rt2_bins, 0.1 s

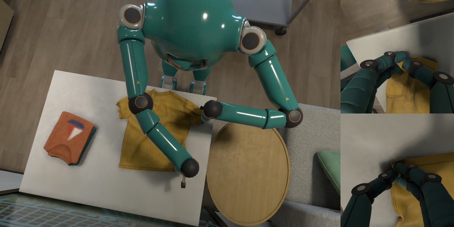R 590 61 19, 1 -7 -100, 8 -99 7, 0, tips 0 -7 146, 12 5 147, -12 5 147. L 320 133 28, -15 1 -99, 94 -31 -14, 0, tips 0 15 142, 12 8 143, -12 2 144. Base. Camera 589 13 1179, -20 -4 -98, -17 99 -1

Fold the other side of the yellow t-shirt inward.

0 128 128 128 128 128 128 255 128 128 128 128 128 128 128 128 128 128 128 128 128 128 128 255 128 128 128 128 128 128 128 128 128 128 128 128
